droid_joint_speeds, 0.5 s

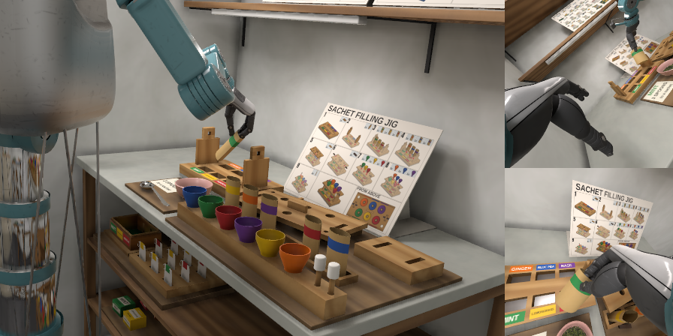R joints -2 38 -8 117 9 -90 104, 400 -383 192, 29 24 -93, 24 -96 -17, 0, tips 14 39 124, 20 55 125, 4 54 125. L joints 17 31 -28 97 81 -42 -50, 465 101 232, 27 -44 -86, -45 73 -51, 96, tips 15 12 123, 21 -106 124, 4 -106 125. Torso joints 523. Base. Camera -1029 -821 495, 93 25 -26, 28 -96 7

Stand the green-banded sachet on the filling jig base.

[0.21, -0.16, -0.57, -0.15, -0.74, 0.22, -0.10, 1.00, 0.000, 0.000, 0.000, 0.000, 0.000, 0.000, 0.000, 0.000, 0.000, 0.00, 0.00, 0.00, 0.00, 0.00, 0.00, 0.00, 0.00, 0.000, 0.000, 0.000, 0.000, 0.000, 0.000, 0.000, 0.000, 0.000, 0.000, 0.000, 0.000, 0.000]
